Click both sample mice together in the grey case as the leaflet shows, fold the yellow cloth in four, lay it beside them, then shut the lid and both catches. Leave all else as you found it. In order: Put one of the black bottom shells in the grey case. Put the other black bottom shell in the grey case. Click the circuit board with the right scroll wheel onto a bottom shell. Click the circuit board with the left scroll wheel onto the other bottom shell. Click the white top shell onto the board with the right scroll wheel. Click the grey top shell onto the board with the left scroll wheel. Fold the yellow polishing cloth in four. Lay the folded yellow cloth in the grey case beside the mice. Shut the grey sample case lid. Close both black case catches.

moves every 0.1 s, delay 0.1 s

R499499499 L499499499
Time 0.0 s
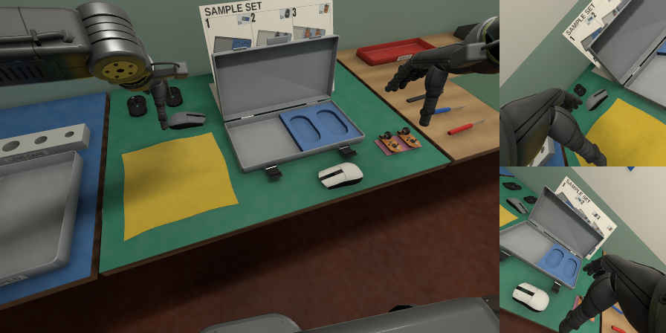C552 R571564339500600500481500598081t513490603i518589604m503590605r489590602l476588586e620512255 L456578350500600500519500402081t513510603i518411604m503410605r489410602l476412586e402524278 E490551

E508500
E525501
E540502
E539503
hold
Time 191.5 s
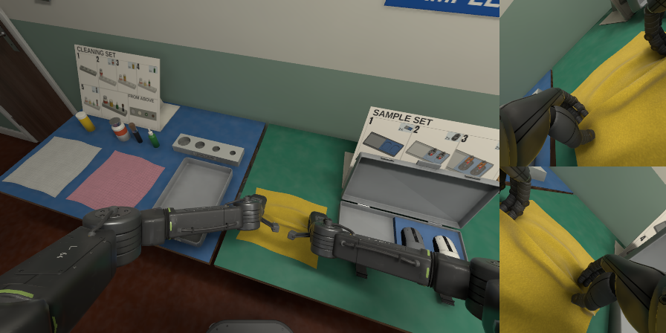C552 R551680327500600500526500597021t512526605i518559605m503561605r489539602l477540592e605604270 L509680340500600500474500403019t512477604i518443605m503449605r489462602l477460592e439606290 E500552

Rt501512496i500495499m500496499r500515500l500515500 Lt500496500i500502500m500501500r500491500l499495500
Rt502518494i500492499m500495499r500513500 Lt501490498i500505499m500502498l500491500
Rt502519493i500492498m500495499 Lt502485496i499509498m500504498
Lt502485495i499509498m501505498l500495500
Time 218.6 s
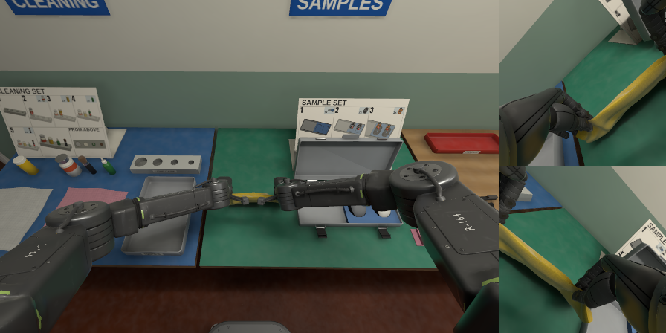C552 R525678355500600504498496600000t513530605i517543606m504541605r489538603l477540592e578587304 L481678354500600504502504400000t514466606i522457606m504458607r490462603l476460592e427602289 E500552

R500520459505500500500 L500520459505500500500e492517478
R500522461505500500500 L500523460506500500500e495517478
R500524463505500500500 L500524463505500499500
R500525466504500500500 L500525466504500500500
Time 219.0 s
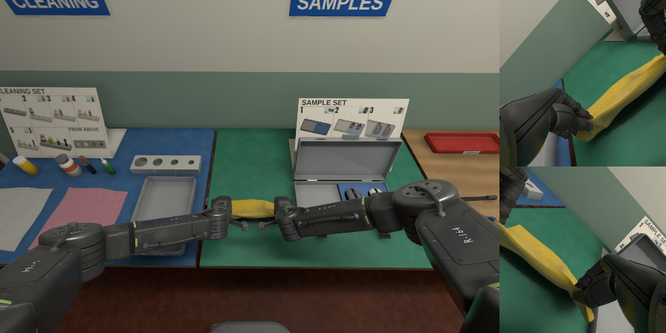C552 R525685341500600510498490599000t513530605i517543606m504541605r489538603l477540592e581593299 L482685340500599510502510401000t514466606i522457606m504458607r490462603l476460592e423607282 E500552

R499524469503500500500 L499523470503500500500
R499521473503500500500 L500521473503500500500
R500517479 L500517479
R500513484 L500514484
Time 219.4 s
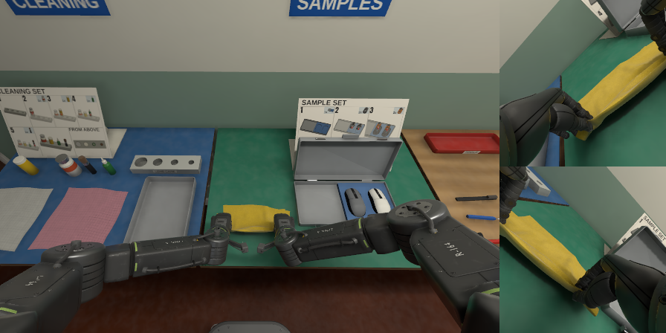C552 R525694331500599514498486599000t513530605i517543606m504541605r489538603l477540592e580601293 L482693330500599514502514401000t514466606i522457606m504458607r490462603l476460592e423613275 E500552

R500508491 L500508490
hold
hold
hold
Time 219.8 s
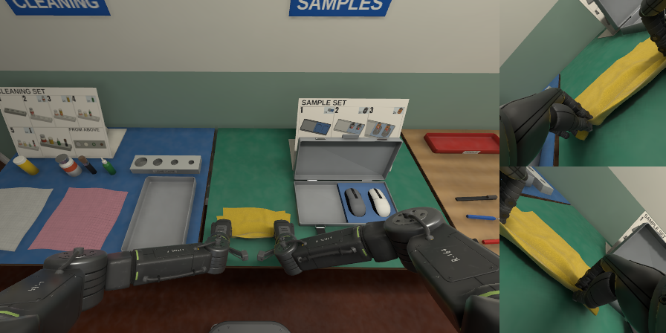C552 R525697328500599514498486599000t513530605i517543606m504541605r489538603l477540592e580604291 L482696327500599514502514401000t514466606i522457606m504458607r490462603l476460592e424615272 E500552

R500499499
hold
Rt501515494i500493497m500497498r500503500l499502501 Lt501481493i495510496m500505497r499498500l500498500
Rt501503498i500504500m499507500r499511501l498509502 Lt499496498i496499499m499494499r499490501l498490502
R500499498t500489499i500517500m499518500r499520501l499522501 L500500498t499514499i497486500m499485500r499478500l498480501
Rt500484500i499521500m500522500r500522501l501523499 Lt500520498i499480500m500482499r500479500l501476500
R500500497t500483500i500519499r501514499 L500500497t501522498i499478499m501485499r500483499
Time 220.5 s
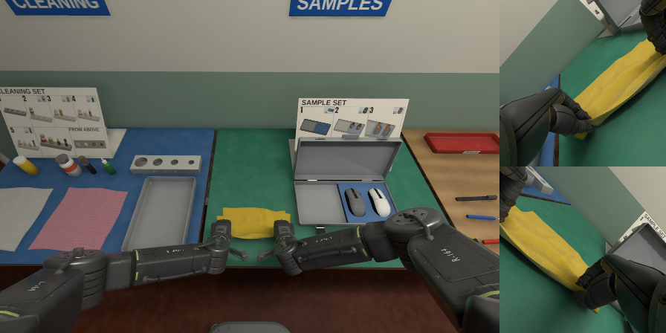C552 R525696328500599514498486599004t513530604i518547606m503547605r488547603l475548594e580604291 L482696327500599514502514401000t512467606i518455606m503453606r489453603l475452593e424615272 E500552

Rt500491500i500509499r501509499 Lt500512499i499487499m501489499r501491499l502492499
R500500497i500503500r501505499l501504499 L500500497i499496499l501497499
R500499497 L500499497m500497500
R500499496l500501500 L500499496
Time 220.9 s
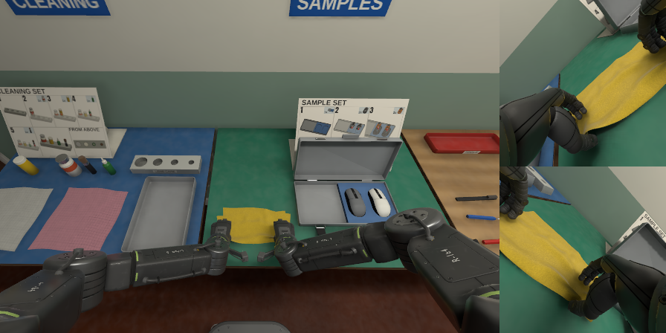C552 R525697328500599514498486599037t513515604i518564605m504564606r489563603l477565592e580604291 L482696327500599514502514401038t513486604i517435606m504437605r489436602l477435592e424615272 E500552

R500499494 L500499494t500499500
R500499491 L500499491
R500497488 L500497488
R500494487 L500494488e494498499
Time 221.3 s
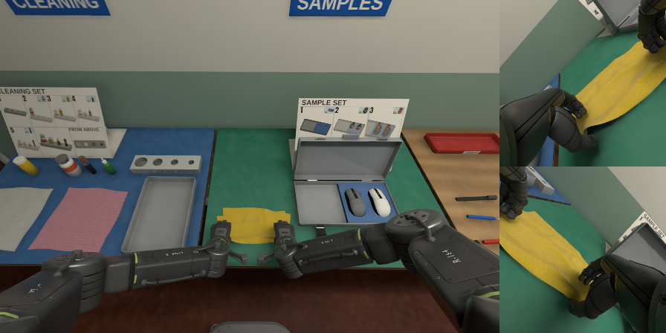C552 R526696326500599514498486599037t513515604i518565606m504565606r490565602l477566592e580604290 L482696325500599514502514401037t513486604i517436605m504436605r489436602l477434592e424615271 E500552

R500491488 L499491489
R499484493 L500484493
R500474499e511486508 L500474499
R500467506e512481511 L500466506
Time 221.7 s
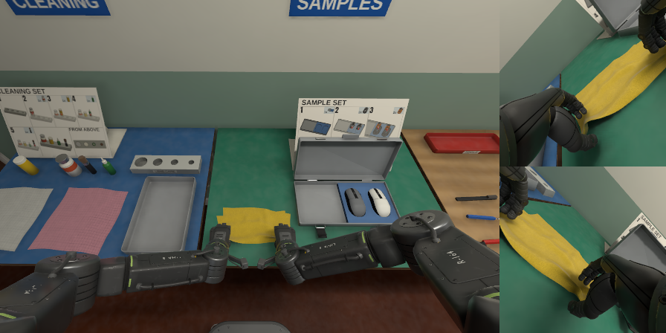C552 R526693322500599514498486599037t513515604i518565606m504565606r490565602l477566592e583604290 L482693322500599514502514401037t513485604i517436605m504436605r489436602l477434592e421614270 E500552

R500465512e511479512 L500465512
R500472512e508483509 L500472512
hold
R500493502
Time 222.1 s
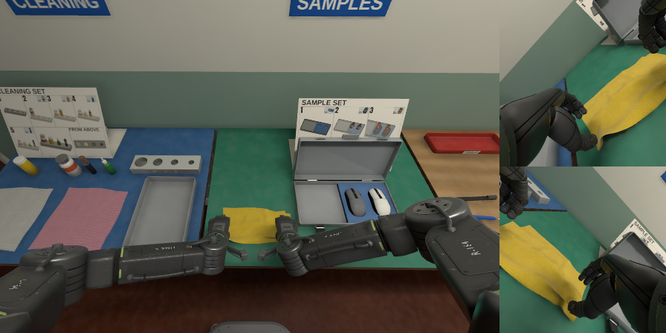C552 R526683325500599514498486599037t513515604i518565606m504565606r490565602l477566592e587597293 L482683325500599514502514401037t513485604i517436605m504436605r489436602l477434592e417610273 E500552

hold
L500499499
hold
R500499502499498500500t500505501i500494500m500494500r500494500l500494500 L500498502499502500500t500495500i500505500m500506500r500505500l500506500
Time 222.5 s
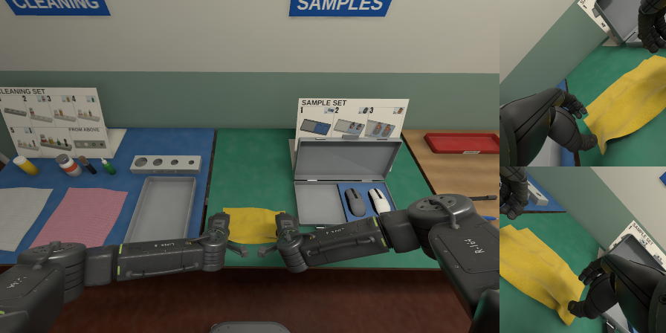C552 R525681326500599514498486599037t513515604i518565606m504565606r490565602l477566592e587596294 L482681325500599514502514401037t513485604i517436605m504436605r489436602l477434592e417610273 E500552

R501496506498495500500t500511501i500488500m500488500r500489500l500488500 L501495507498505500500t500489500i500511500m500511500r500511500l500511500
R503498513497491500500t500512500i500488500m500488500r500488500 L501496514497510500500t500489500i500512500m500511500r500511500l500511500
R504504521496486500500t500505499i500497499m500498499r500493500l500494500 L503503523496514500500t500497500i500501500m500501500r500505500l500505500
R505512527495483500500t500501500i500497500m500498500r500498500 L503512529495517501500t501492498i500503499m500502499r500503500l500503500
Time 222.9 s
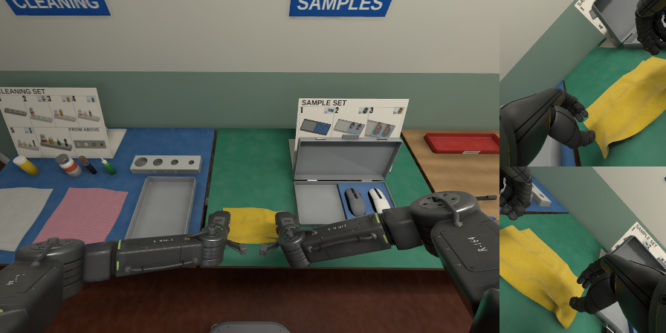C552 R526680328500599512493488599020t513523605i518555606m504555606r490556603l476556592e588594295 L482680328500599512497512401020t513477604i517444605m504445605r489444602l477443592e416608275 E500552

R506518530494481499500t500501500i500498500m500499500r500499500l500499500 L504519532494519501500t500498500i500502500m500502500
R505522528494481499500t500507498i500494499m500495499e487493512 L504522530494519501500t500499500i500503500m500502500r500502500e518489525
R505522523494482498500t500502500i500499500m500498500 L504523525495518501500t500496499i500504499m500503499e521490524
R503520517496485499500t500501500 L503520519496515501500t500502501i501500500m499500500e520492520
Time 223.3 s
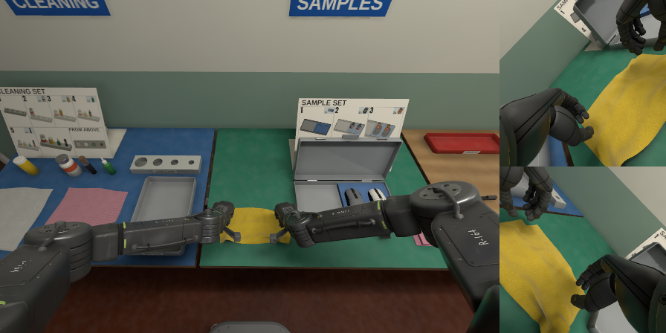C552 R527686338499600505472495596014t513526604i518551605m504553605r490553602l476554592e586591298 L483686338501600505476505403013t513473604i517447605m504447605r489447602l477446592e419605282 E500552

R502516510497488499500 L501517511497512501500t500496499i500502499m500501499
R501510505498492499500 L500511506498508501500t499502501i500500501m500500501
R501505501 Lt500498499
Lt501493498i500503499m500502500
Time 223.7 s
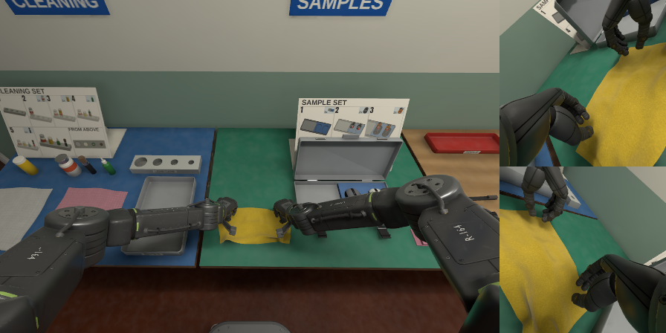C552 R528693342500600500457500590013t513527604i518552606m504552606r490553602l476554592e582591300 L484693343500600500460501408011t513472604i518449605m503448605r489448602l477446592e425603287 E500552

L500500499t500501501i500499500m500501500
Li500499500
Lm500499500
hold
Lt500501500
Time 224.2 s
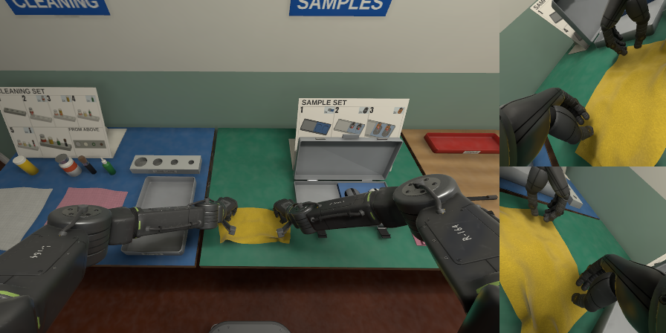C552 R528693343500600500456500590013t513527604i518552606m504552606r490553602l476554592e581591300 L484693343500600500459500409012t513473605i518448605m503448605r489448602l477446592e426603288 E500552

R499500499
hold
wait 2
R500506499 L500506499
R500512499 L500512499
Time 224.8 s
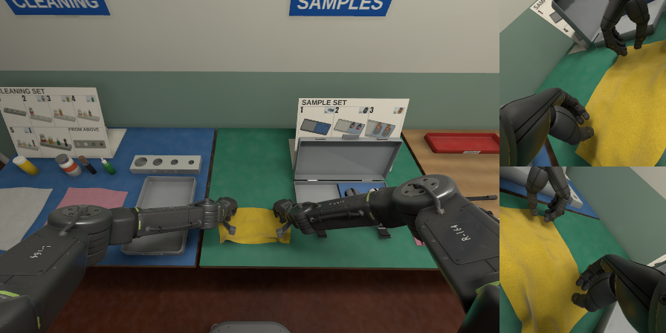C552 R528693343500600500456500590013t513527604i518552606m504552606r490553602l476554592e581592300 L484693343500600500459500409012t513473605i518448605m503448605r489448602l477446592e426603288 E500552

R500514499 L500514498
R500511499 L499511498
hold
R500502499 L500502499
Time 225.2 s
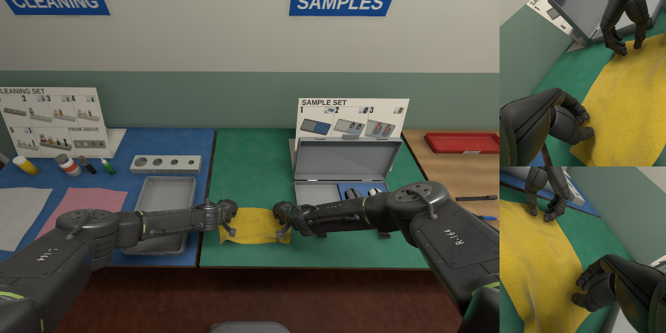C552 R528698343500600500456500590013t513527604i518552606m504552606r490552602l476554592e579595298 L484697343500600500459500409012t513473605i518448605m503448605r489448602l477446592e428605287 E500552

hold
hold
hold
R499500499i500499499 L498500496
R497500500m499499499 L497499493
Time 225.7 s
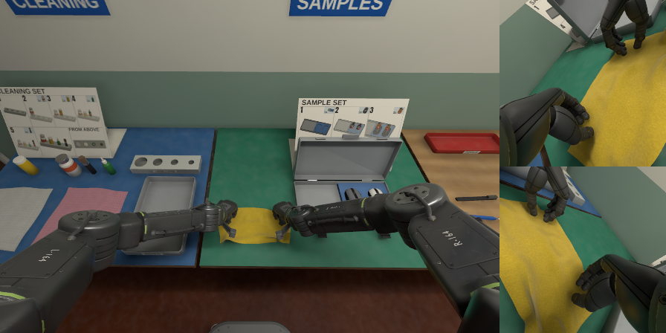C552 R528698343500600500456500590013t513527604i518552606m504552605r490552602l476554592e579596298 L484698343500600500459500409012t513473605i518448605m503448605r489448602l477446592e429605287 E500552

R494500501 L495499490
R492500501m499500500 L493499488
R491500501i500501501 L492500487
R491500501m500501501 L492500487
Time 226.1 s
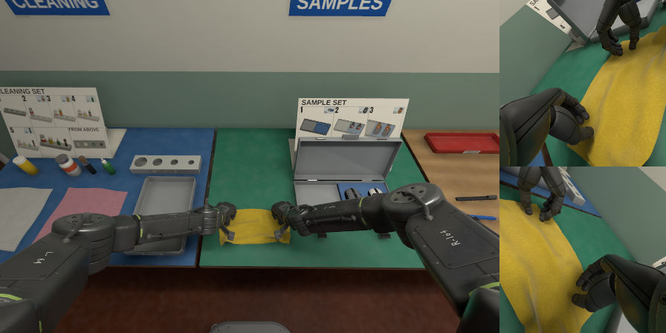C552 R526698343500600500456500590012t512526604i518551605m503551605r490552602l476554592e577596299 L482698341500600500460500409012t513473605i518448605m503448605r489448602l477446592e426606285 E500552

R493500501 L493500488
R494500501t501501500m501501500 L494500490
hold
Ri500502500 L498500497
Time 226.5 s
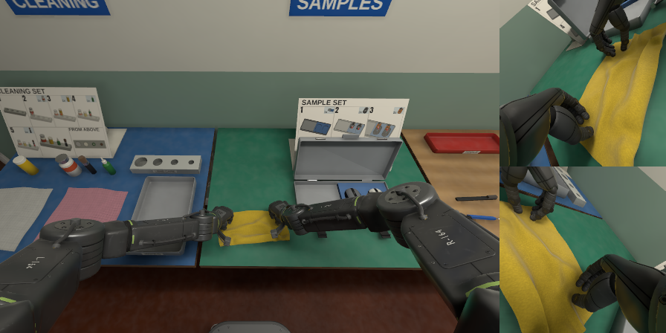C552 R524698344501600500456500590012t512526604i517550605m503551605r490552602l476554592e575596299 L480698337500600500459500409012t513473604i518448605m503448605r489448602l477446592e422606283 E500552

Rm500501501
hold
Ri501502501
hold
R500499499t501496500i501507500m500505500r500504500l500504500 L500498499t499506500i500496500m500496500r500496500l500496500
R500495499t501489500i500514500m500513500r500510500l500510500 L500495499t499513500i500491500m500490500r500490500l500490500
R500489499t501487500i500517500m501516500l500511500 L500489499t499517499i500489500m500489500r500489500l500490500
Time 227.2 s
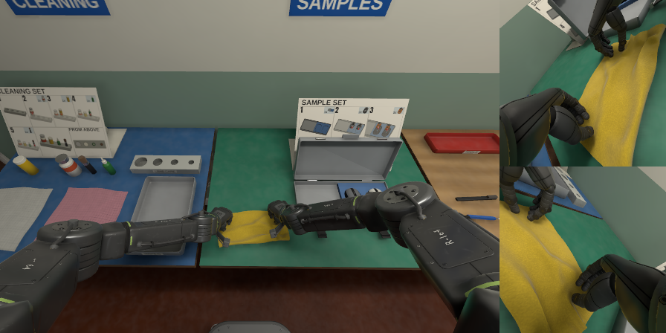C552 R523698344500600500456500590013t513527604i518552605m503552605r490553602l476555592e575596299 L480698336500600500459500409013t513473604i518447605m503447605r489447602l477446592e422606282 E500552

R500478499t500491500i499509500m500510500r500508500e509481509 L500478499t500509500i500492500l500492500
R500466499i500501500m500502500e513473512 L500466499t501503500
R501455499t499500500i500497500e521468511 L500455498t501498500
R500450499i500497500m500497500 L500450499e478472511
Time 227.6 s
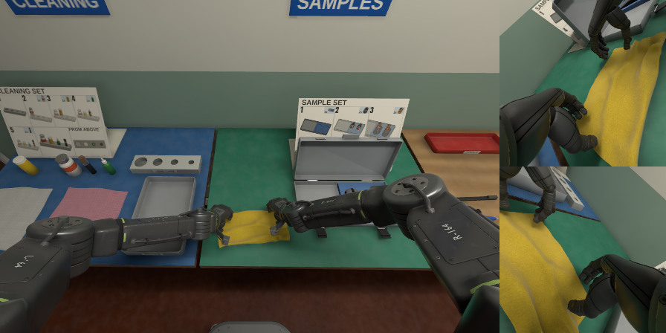C552 R523692344500600500456500590038t513515604i518566605m504566605r490563603l476565592e578591301 L480692336500600500460500409037t512487604i518437605m503437605r489437602l477435592e418603283 E500552

R500452498 L500453498t500499500e481473510
R500461499m500499500 L500461498
R500476499 L500476499
L500489499
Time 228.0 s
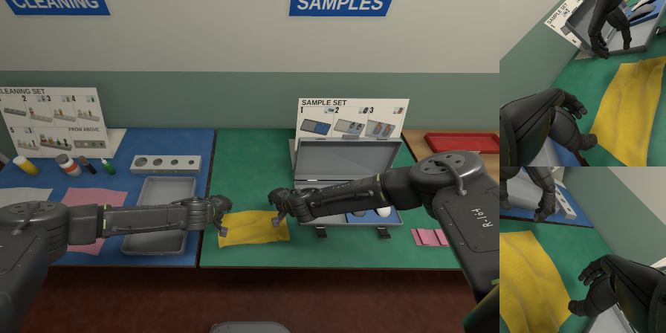C552 R523676344500600501456500590035t513516605i518563605m504563605r490564603l476565592e585580304 L480676336500600501460501409036t513485604i518437605m503436605r489436602l477435592e411594286 E500552

hold
hold
R503489498
R506476496500499500500
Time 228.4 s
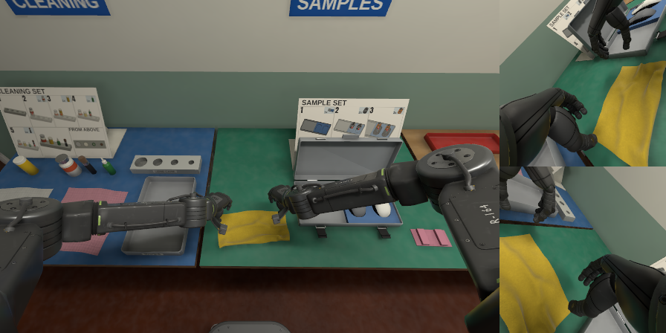C552 R523673344500600500456500590035t513516605i518563605m504563605r490564603l476565592e586578305 L480673336500600500459500409036t513485604i518437605m503436605r489436602l477435592e410593286 E500552

R513461494e525475495
R519452491500498500500e535470489
R525446489500498500500
R528444488500497501500e542465478
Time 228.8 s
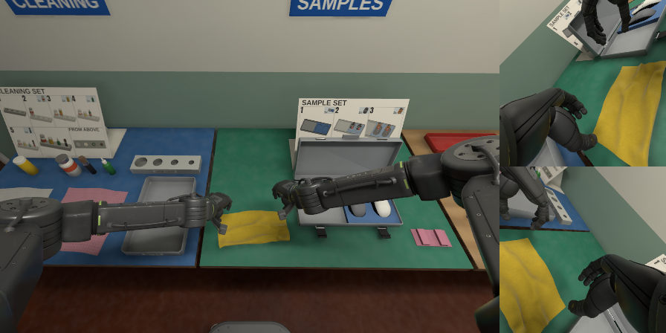C552 R527662342501600500455500589035t513516605i518563605m504563605r490564603l476565592e593570303 L480673336500600500459500409036t513485604i518437605m503436605r489436602l477435592e410593286 E500552

R528448489e538468476
R525455490499498500500e532470477
R516471493e518480486
R507485496e508487494
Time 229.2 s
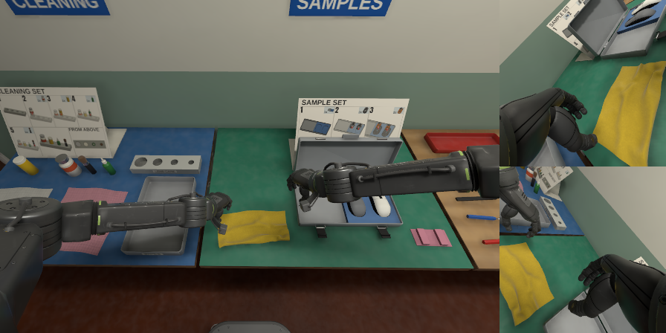C552 R536644339500600501453499588035t513516605i518563605m504563605r490564603l476565592e607559296 L480673336500600500459500409036t513485604i518437605m503436605r489436602l477435592e409593286 E500552

Re501494500
R500499499500500500500
hold
hold
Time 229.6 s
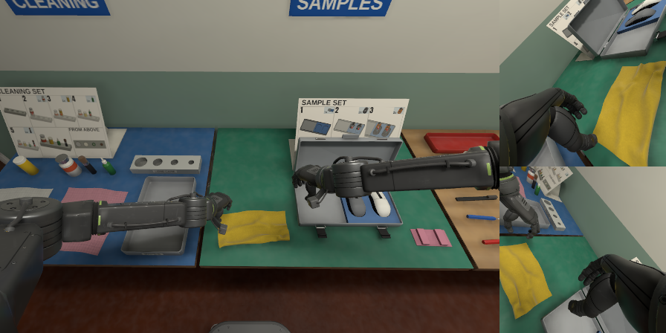C552 R538641338500600500452500588035t513516605i518563605m504563605r490564603l476565592e609556294 L480673336500600500459500409036t513485604i518437605m503436605r489436602l477435592e410593286 E500552

hold
B505495499
B515485498
B526475496
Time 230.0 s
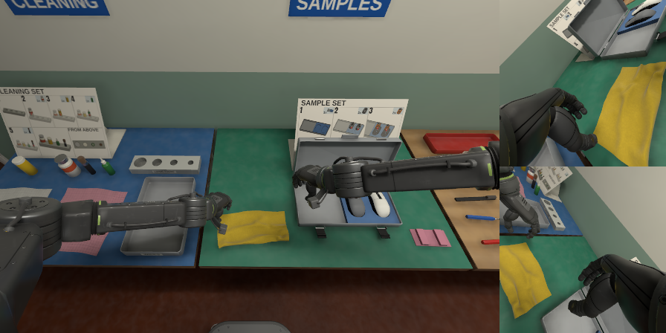C552 R539640339500600500452500588035t513516605i518563605m504563605r490564603l476565592e610556295 L480673336500600501459501409036t513485604i518437605m503436605r489436602l477435592e410593287 E500552

B534467495
B540461494
B543457494
B543457493
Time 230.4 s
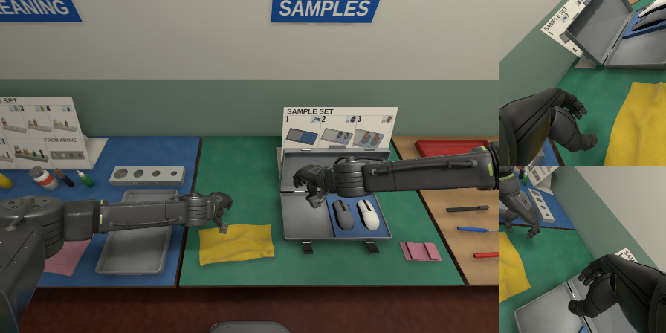C553 R540641338500600500452500588035t513516605i518563605m504563605r490564603l476565592e608556291 L481673336500600500459500409036t513485604i518437605m503436605r489436602l477435592e409593283 E500552

B540460493
B534466494
B527474496
B517484498
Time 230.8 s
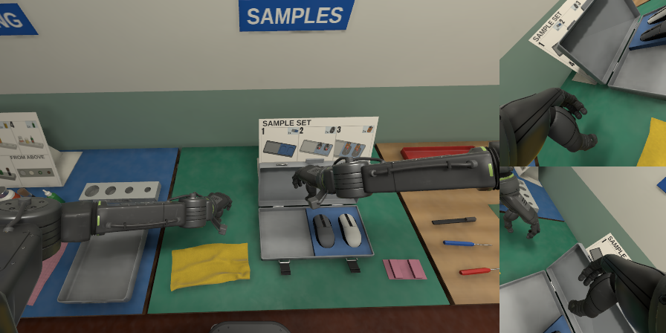C552 R538641338500600500452500588035t513516605i518563605m504563605r490564603l476565592e606556292 L479673335500600500459500409036t513485604i518437605m503436605r489436602l477435592e406593283 E500552

B507493499
hold
hold
hold
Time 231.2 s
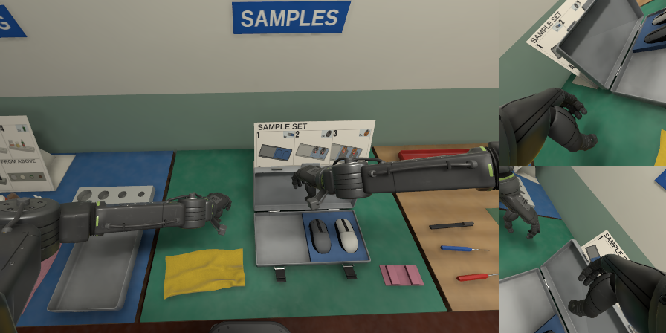C552 R538640338500600500452500588035t513516605i518563605m504563605r490564603l476565592e609556294 L479673335500600500460500409036t513485604i518437605m503436605r489436602l477435592e409593285 E500552

hold
hold
hold
hold
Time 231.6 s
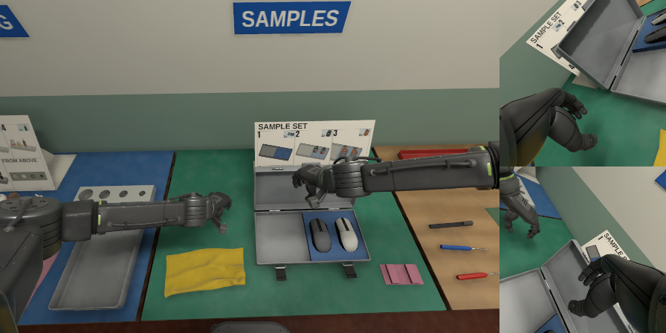C552 R538641338500600500452500588035t513516605i518563605m504563605r490564603l476565592e609556294 L480673336500600500459500409036t513485604i518437605m503436605r489436602l477435592e409593286 E500552

hold
R499499498 L499499498
R500503499e499504501 L500503499e501504501
R500510500e499510501 L500510500e501510501
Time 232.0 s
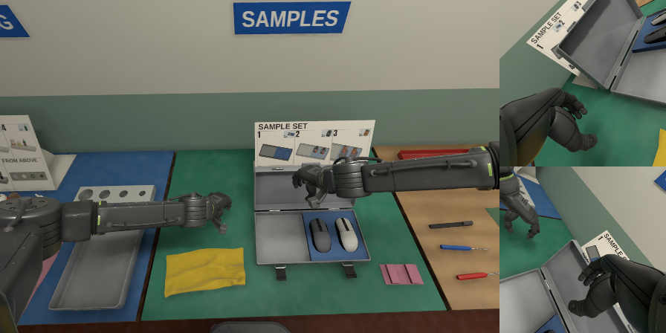C552 R538641339500600500452500588035t513516605i518563605m504563605r490564603l476565592e609556295 L480673336500600500459500409036t513485604i518437605m503436605r489436602l477435592e410593286 E500552

R500517499e499517501 L500517500e501517501
R500524499e499523501 L500523499e501523500
R499529498e498529501 L500529499e503528500
R499530499e498530501 L500530499e503529500
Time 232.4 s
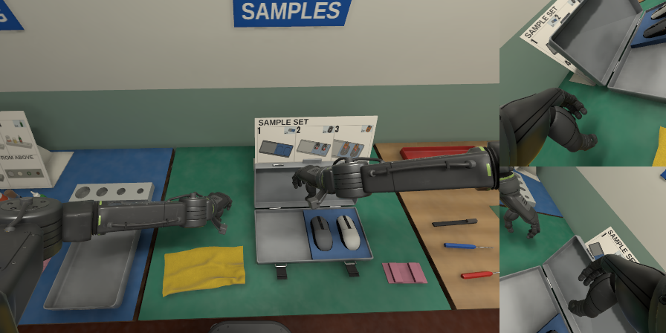C552 R538641338500600500452500588035t513516605i518563605m504563605r490564603l476565592e609555294 L480673336500600500459500409036t513485604i518437605m503436605r489436602l477435592e410592286 E500552

R500528499e499528501 L500528499e502527500
R500526499e499526501 L500526499e501526500
R500525499e499525501 L500525499e501525501
R499525499e499526501 L499525499e501526501
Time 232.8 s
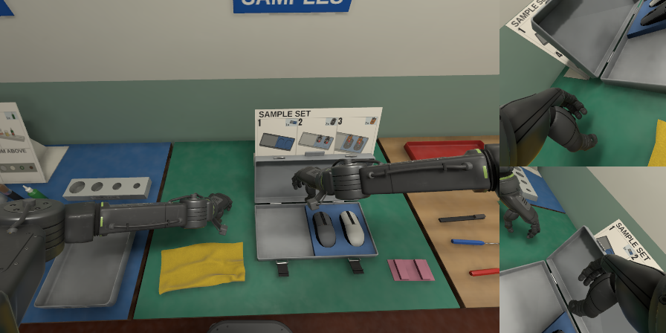C552 R538643338500600500452500588035t513516605i518563605m504563605r490564603l476565592e609556294 L480675336500600500459500409036t513485604i518437605m503436605r489436602l477435592e410593286 E500552

R499525499e499526501 L499525499e501526501
R499525499e499526501 L499525499e501526500
R500523499e499524501 L500524499e501525501
R500524499e499524501 L500524499e501525501
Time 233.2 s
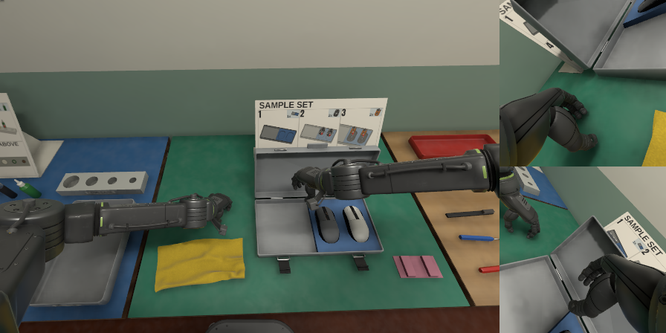C552 R538643339500600500452500588035t513516605i518563605m504563605r490564603l476565592e609557295 L480675336500600500459500409036t513485604i518437605m503437605r489436602l477435592e410593286 E500552

R500525499e499525501 L499529498e501527500
R500526501e500526500 L499538498t501497500i501500500e503532498
R500499503e500498500 L500502503t502491500i501504500m500502500
L500502503500500500500t502485499i501506500m500503500
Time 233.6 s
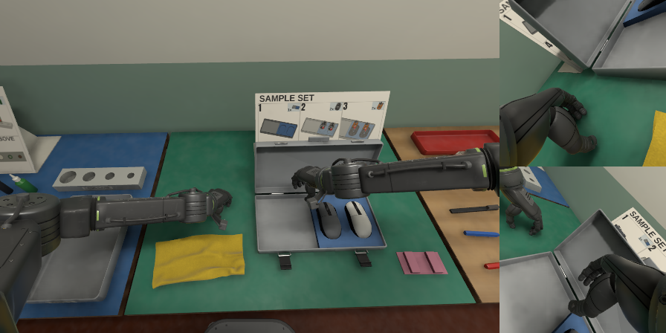C552 R538642340500600500452500588035t513516605i518563605m504563605r490564603l476565592e608558296 L480670338500600500460500409037t511487603i517438604m503437604r489436602l477435592e409592289 E500552

L500502502t502484498i500507500
Lt501484498m500502500
Lt501485497
L500499498500500500500t501494499
